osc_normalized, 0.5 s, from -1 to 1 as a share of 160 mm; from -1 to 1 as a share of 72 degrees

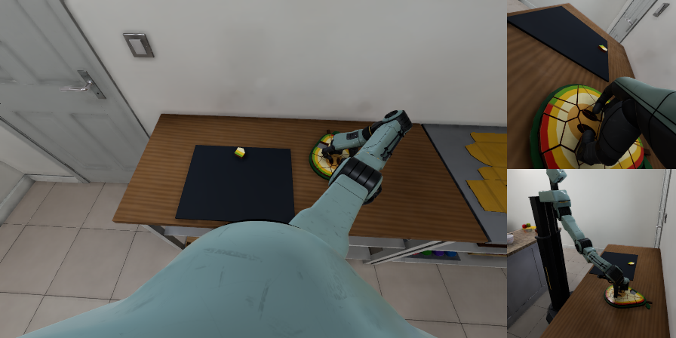R 635 -320 873, 0 0 -100, 20 98 0, 24, tips 22 27 129, 22 85 131, 8 54 76, -13 52 68. Base. Camera 101 5 1574, 55 4 -83, 7 -100 0

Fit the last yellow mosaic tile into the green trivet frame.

[0.034, 0.197, 0.152, -0.001, -0.002, -0.010, 0.52, -0.001, 0.003, -0.006, 0.000, 0.007, -0.003, 0.000, -0.009, 0.063, 0.000, -0.016, 0.059, 0.000, 0.000, 0.000]
